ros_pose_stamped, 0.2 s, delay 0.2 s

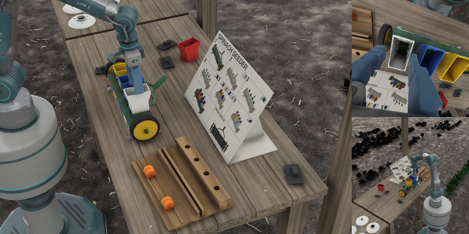R 366 -331 195, 0 0 -100, 37 93 0, 56. Base. Camera -400 -1503 1196, 48 60 -64, 75 -66 -5
pose: {position: {x: 0.3657, y: -0.3308, z: 0.1948}, orientation: {x: 0.189, y: 0.982, z: 0.000, w: 0.002}}
gripper: {position: 0.0561}
base: {forward: 0.0000, left: 0.0000, turn_left: 0.000}

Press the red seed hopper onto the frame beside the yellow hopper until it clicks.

pose: {position: {x: 0.4307, y: -0.2984, z: 0.2190}, orientation: {x: 0.163, y: 0.986, z: 0.000, w: 0.017}}
base: {forward: 0.0000, left: 0.0001, turn_left: 0.000}
